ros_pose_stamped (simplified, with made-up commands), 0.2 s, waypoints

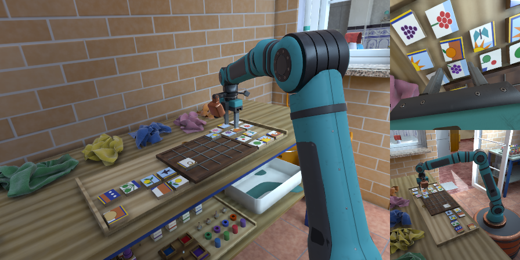R 760 -310 67, 0 0 -100, -100 2 0, 58. Camera -20 380 457, 79 -49 -37, -55 -83 -9
pose: {position: {x: 0.7598, y: -0.3101, z: 0.0667}, orientation: {x: -0.700, y: 0.715, z: 0.003, w: 0.001}}
gripper: {position: 0.0582}

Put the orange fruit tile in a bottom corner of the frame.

pose: {position: {x: 0.7561, y: -0.3430, z: 0.0529}, orientation: {x: -0.687, y: 0.727, z: 0.004, w: 0.001}}
